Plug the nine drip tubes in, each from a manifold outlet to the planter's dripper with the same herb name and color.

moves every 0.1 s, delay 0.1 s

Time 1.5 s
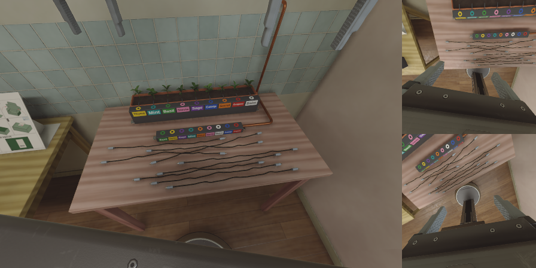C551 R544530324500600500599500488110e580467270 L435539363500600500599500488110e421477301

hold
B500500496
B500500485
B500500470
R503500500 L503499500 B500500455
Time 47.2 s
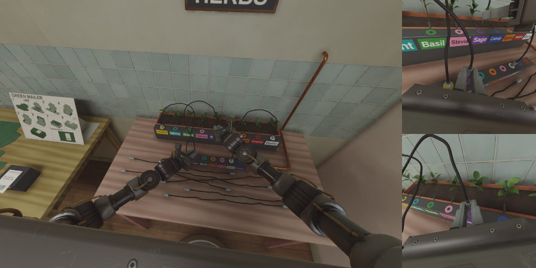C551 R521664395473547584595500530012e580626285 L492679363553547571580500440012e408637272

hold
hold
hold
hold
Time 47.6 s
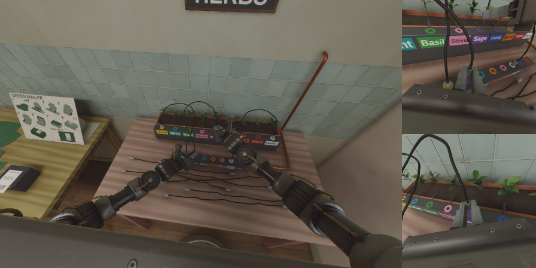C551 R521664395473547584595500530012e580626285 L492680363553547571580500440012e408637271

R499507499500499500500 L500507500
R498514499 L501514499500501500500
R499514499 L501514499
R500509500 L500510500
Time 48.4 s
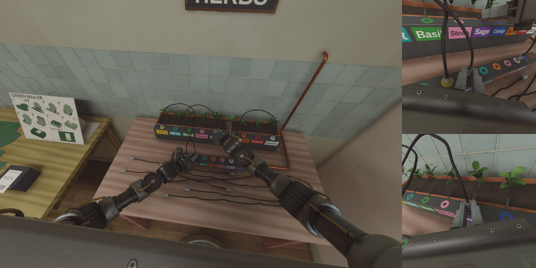C551 R521671394473547584595500531012e578627285 L492686363553547571580501440012e411638271

R501511500 L499511500498500501500
R502514500497500499500 L498513500497500502500
R502516500496500498500 L498515500496500503500
R502518501 L497517500
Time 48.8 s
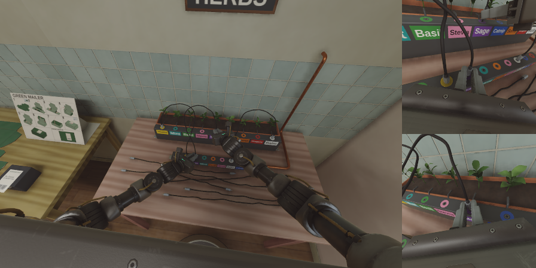C551 R521671396473546584595500531012e577627287 L493687364553546571580500439012e411638273

R503520501495500498500 L497519500496500503500
R503522501 L497521500
R503524501494500498500 L497522500494500504500
R503525501 L497524500
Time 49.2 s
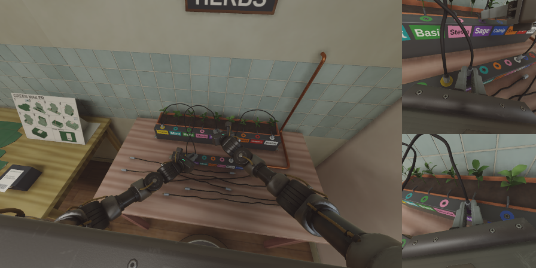C551 R521672397473546584595499531012e576626289 L493688365554546571580500439012e412639275

R503526501 L497524500
R503527501493500497500 L497523500
hold
hold
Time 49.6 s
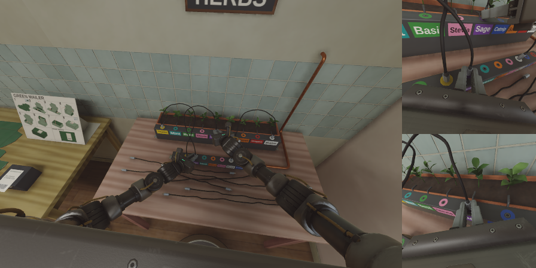C551 R521673397473547584595499531012e575626289 L493689365554546571580500440012e413639275

R502517501495500498500 L497516500496500504500
R502512500497500499500 L498511500497500503500
R501506500498500499500 L499506500498500501500
R500501500499500499500 L499501500500500500500
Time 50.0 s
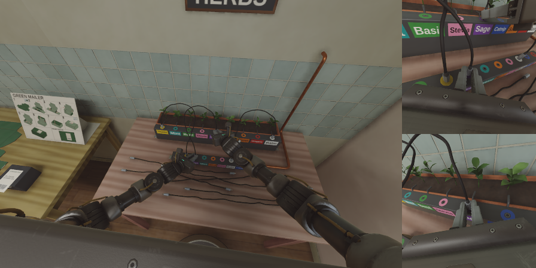C551 R521673395473546584595499531012e576627287 L493688364553546571580500440012e412639273

R500499500500500500500 L500499500
R500498499 L500498500
hold
hold
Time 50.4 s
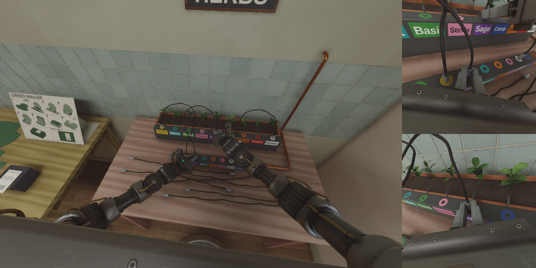C551 R521672394473547584595499531012e577627284 L493688362553547571580500439012e411638270

R500499499
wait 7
R500499499500500500510 L500498500501500499518
hold
hold
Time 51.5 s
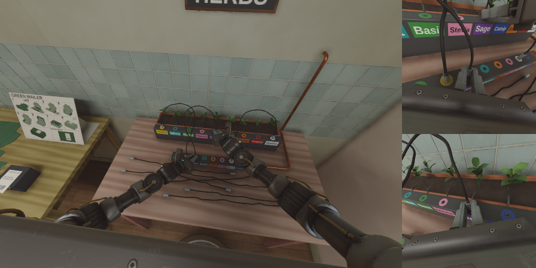C551 R521673394473547584595499531017e577627284 L493688363554546571580500439016e412638271

hold
hold
R500494498501499498500 L499498497500500502500
R501483495502499494500 L497492493501499504500
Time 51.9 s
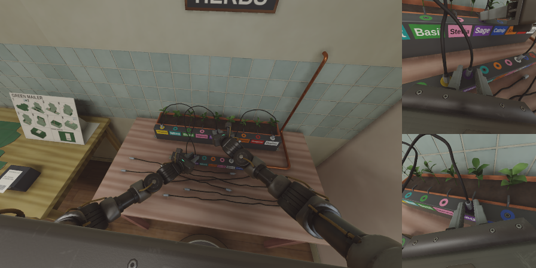C551 R521672394473547584595499531022e577627285 L493688363554546571580500439030e411638271

R502471490503498489500 L495484487502499508500
R503460483504497484500 L494478482503499511500
R509454476503497479500 L491473478502500514500
R515452469501496476500e535487504 L488471474501501517500
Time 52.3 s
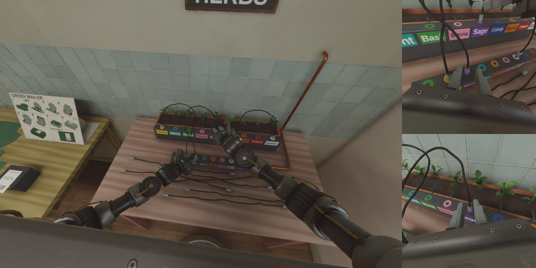C551 R522661390478547585593483534022e584627283 L491681358548550573580510441030e408638267

R521456463499495474500 L485472471501503519500
R528464457497494473500 L483475469500504520500
R534475453494494473500 L482480469498506521500
R540484450491493474500 L481484470496509521500
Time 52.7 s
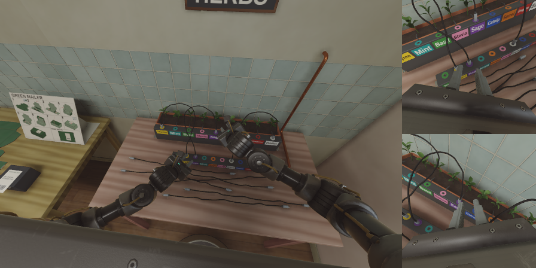C551 R531642374490553584577451540022e600620284 L484669346535560572572532438030e401637263

R542496450489493476500 L481490472495510520500
R544505450488494477500 L481495475495511519500
R545512451487494479500e504524452 L481500476494511519500
R545518452485495481500e506517454 L482503478494512519500
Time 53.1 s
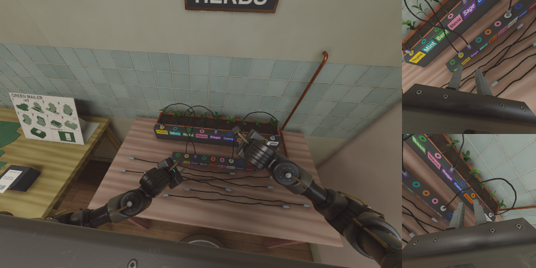C551 R549639352504566575551434556022e608626270 L476664333525574562550545426030e395634264

R545525453484495482500e510511456 L483507480494512519500
R545528456484495483500e514505460 L484510482493512518500
R545532456483495484500e515502461 L485512482493512517500
R543535457482496485500e514499464 L486514482493511517500
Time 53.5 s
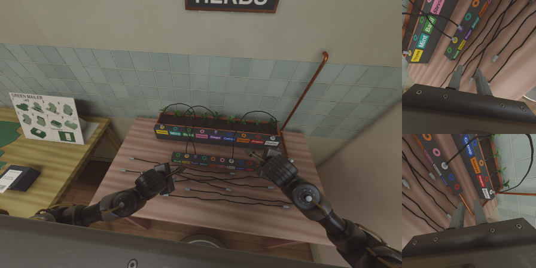C551 R568648332517579559528438574022e612631250 L469667324514585551522548415030e392632265

R541539459481496486500 L484517485492511518500
R539541462480496487500 L485520486491511518500
R537543464478497488500 L487523487491511519500
R536546466476498489500 L489526488490510521500
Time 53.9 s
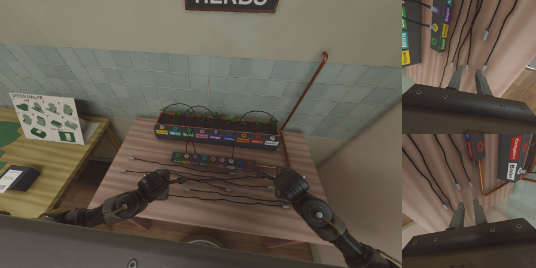C551 R586665315531587538511457590022e617631235 L462674317498592540495539408030e393633264

R530544471476499491500 L492527490489508520500
R521539478478501493500 L494526492490506518500
R514531485481502495500 L496523495491504515500
R508523491484502497500 L497518497492502512500
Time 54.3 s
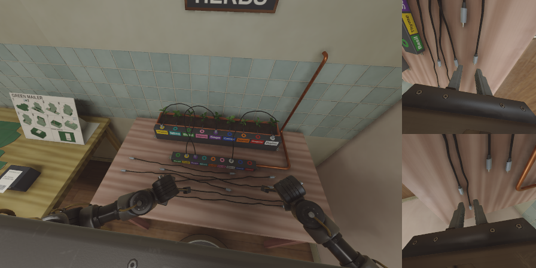C551 R599683302543590508505489599022e612634230 L458686313475593527474521406030e400635268

R503516495488502498500 L499513498494500509500
R501509498493502499500 L500508499496500506500
R500505499496501499500 L500505499498500503500
R500502500
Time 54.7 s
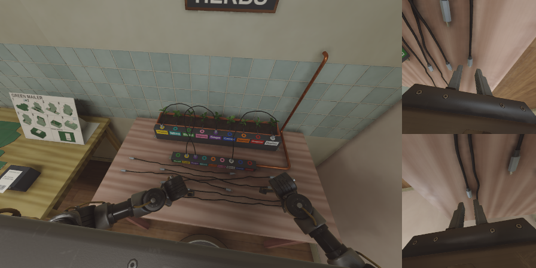C551 R601691299546588490508508599022e607637234 L458692312462591519470508405030e407638270

L500500500
hold
hold
R500502500 L500502501499500502500
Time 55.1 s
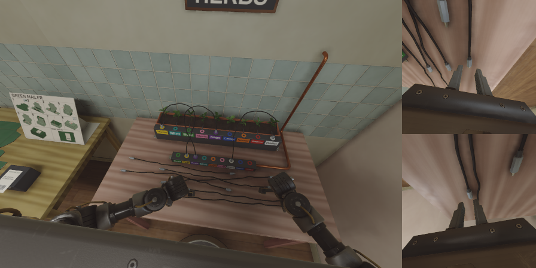C551 R601692299547588488508509599022e606637235 L458692312462590519470507405030e408638270

R499505500500499501500 L500504502497502505500
R498507501 L501506502496502505500
R498507501500499500500 L501507501497502504500
R499508500 L500509501
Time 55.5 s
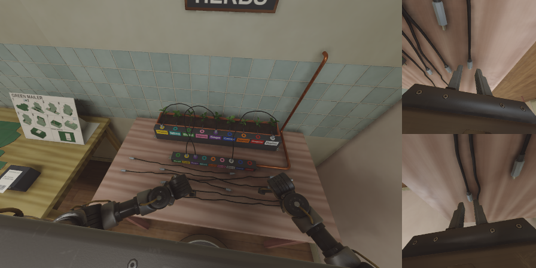C551 R601694300546588489507509599022e606637235 L458694312457589516468501405030e411638271

R500510500 L500513501
R500509500 L500513500
R499505500 L499507499
R500503499
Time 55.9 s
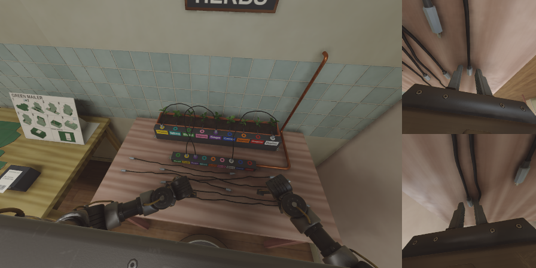C551 R601697300546588489507509599022e605638235 L458699313456588516468500405030e413639271

R500503499
R500504500 L500500500
R500503500 L500501500
R500502500 L500502500
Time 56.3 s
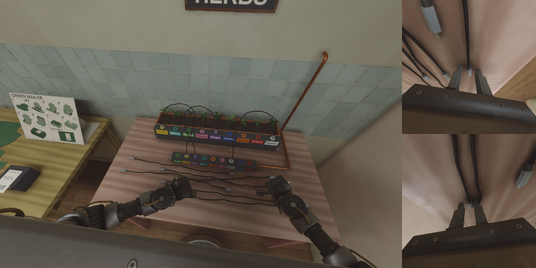C551 R600699299546588489507509599022e605638235 L458699313456588516468501405030e412639271

R500501500
hold
R500501500500500501479
hold
hold
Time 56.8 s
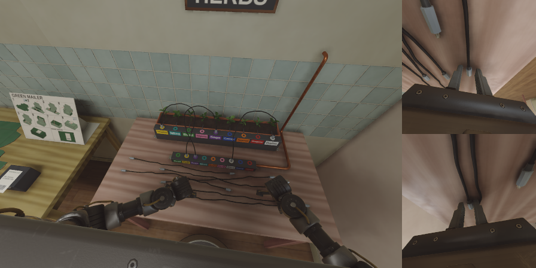C551 R600699300546588489507509599022e605638235 L458699313456588516468501405030e413639271

hold
hold
hold
L500501500500500500471
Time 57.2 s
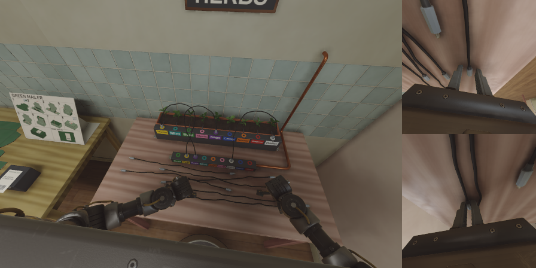C551 R600699300546588489507508599011e605638235 L458699313456588516468500405030e413639271

hold
hold
hold
hold
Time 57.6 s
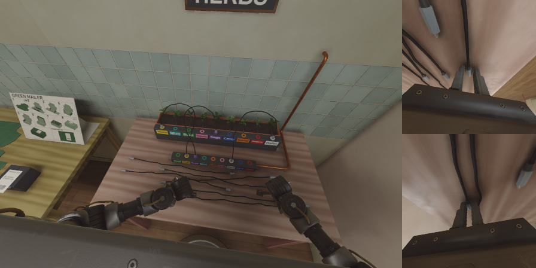C551 R600699300546588489507508599012e605638235 L458699313456588515468500405014e413639271

hold
hold
hold
R499493500503500500500 L500494500502498496500
R499485500506500501500 L501486501504495492500
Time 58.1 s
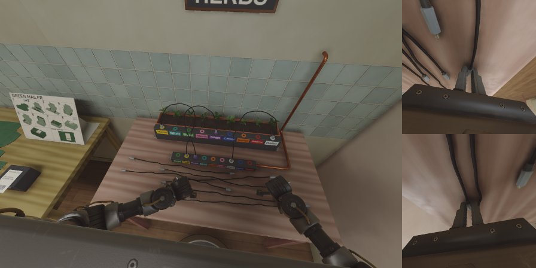C551 R600699300546588489507508599012e605638235 L458699313456588515468500405012e413639271

R498476501510501502500 L502477500507493487500
R496469502513502502500 L503471500509491484500
R495462505516503503500 L504466502511489481500
R494459507518504504500 L506462504511487479500e477493492
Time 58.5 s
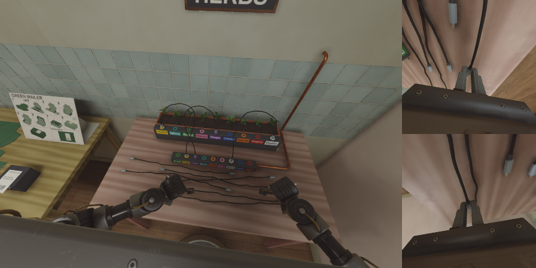C551 R599689300544590501508495600012e610635230 L459690313470593520478514403012e406638267

R494459510518504505500e521487495 L509461505511486479500e481494492
R493459513518505505500e520488499 L511461506510485478500e486496491
R491458517519505506500e515490503 L513462508509485478500e492498491
R489458520519506507500e511492506 L515462511509484478500
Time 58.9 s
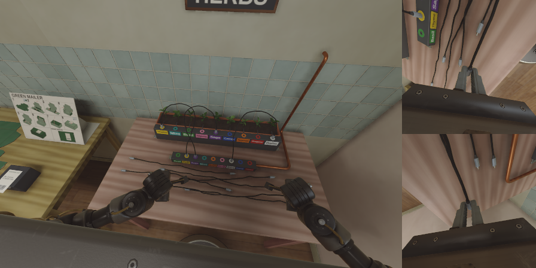C551 R596672304538590523516469594012e619630227 L462674315495595532506532406012e398635263

R488459525519507509500e507495510 L518463513508483479500
R486461529519507510500e503498515 L520465515506483479500
R484462536520508510500e498501520 L524468518505482479500
R482464542520509512500e493503526 L529470521504481480500
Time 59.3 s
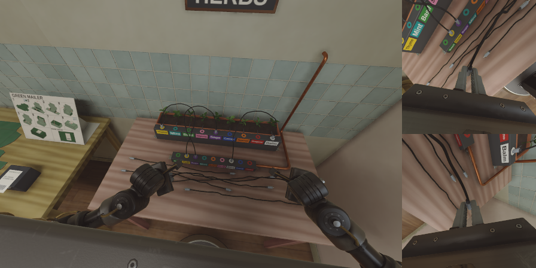C551 R591654314530584545530447579012e622628232 L470658320515588544540535416012e399636262

R479468548520509514500e489504532 L533474525502481481500
R477473553520510515500 L536479528500481482500
R477480557518510516500 L538487530499481485500
R476486560517510517500 L539493531499482487500
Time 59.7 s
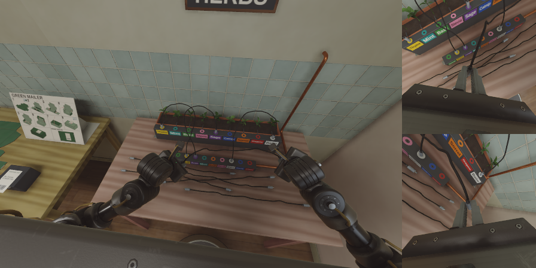C551 R582639334523573564552435555012e618629246 L483646330525581553571522433012e410638270

R476494561515509518500 L539501531499484489500
R477502560513508519500 L538509531499487491500
R476512557512506521500 L537518530500490493500
R479517556511504522500 L535525528502493494500
